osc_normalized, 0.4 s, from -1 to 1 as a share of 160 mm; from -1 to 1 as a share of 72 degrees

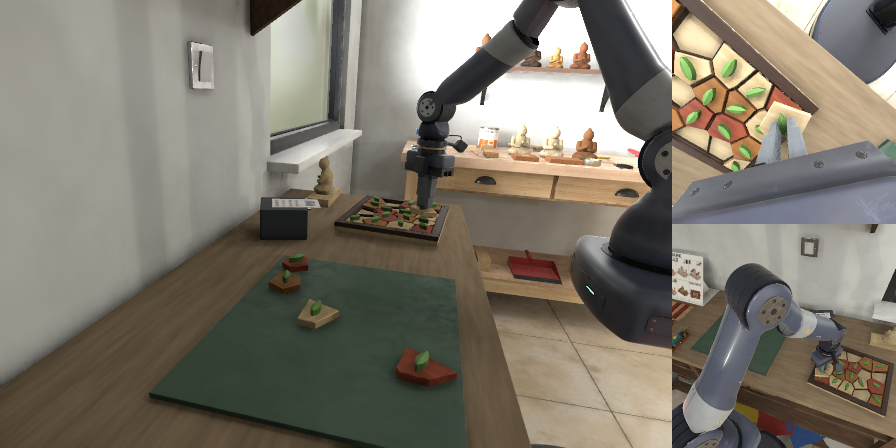R 466 -229 93, 0 0 -100, -81 58 0, 12. Base. Camera 424 788 344, 24 -92 -30, -96 -26 5

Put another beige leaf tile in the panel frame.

[-0.049, -0.675, -0.009, -0.002, 0.004, -0.177, 1.00, 0.000, 0.000, 0.000]
